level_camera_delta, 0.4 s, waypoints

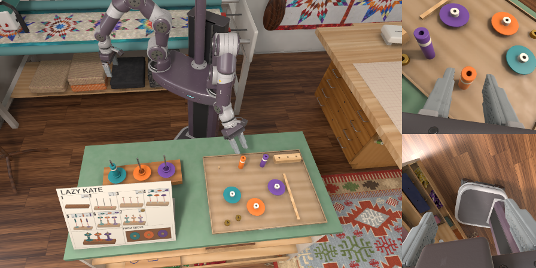R -480 990 1185, 0 100 0, 13 0 99, 94. L 215 1032 681, 43 71 -55, -79 -1 -62, 39. Base. Camera 2021, 2 80 59, 100 -2 0

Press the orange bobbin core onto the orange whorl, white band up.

R500500500 L511511484 B500500500
